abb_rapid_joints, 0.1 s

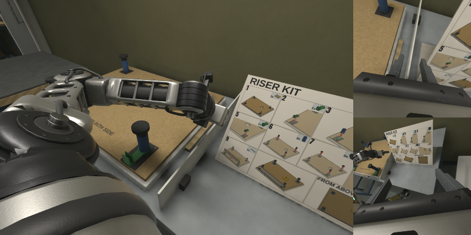R joints 91 108 -50 133 -45 67 1, 296 -258 1137, 52 62 -58, 63 -74 -22, 110. L joints 48 72 -55 132 -145 79 73, 457 310 901, 69 17 -70, 25 -97 1, 40. Torso joints 344. Base. Head 50 38. Camera 96 66 1229, 51 60 -62, 77 -64 0
T_ROB_R: MoveAbsJ [91.4,107.7,-49.5,133.4,-44.6,66.7,0.7], vmax, fine, tool0;
T_ROB_R: g_MoveTo 110.0;
T_ROB_L: MoveAbsJ [47.7,72.2,-54.9,132.3,-145.5,78.7,73.4], vmax, fine, tool0;
T_ROB_L: g_MoveTo 40.4;
Set_torso [343.7];
Set_base [0.0,0.0,0.0];
Set_head [50.0,38.0];

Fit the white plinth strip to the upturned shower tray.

T_ROB_L: MoveAbsJ [47.3,71.9,-55.2,131.7,-146.1,78.2,73.5], vmax, fine, tool0;
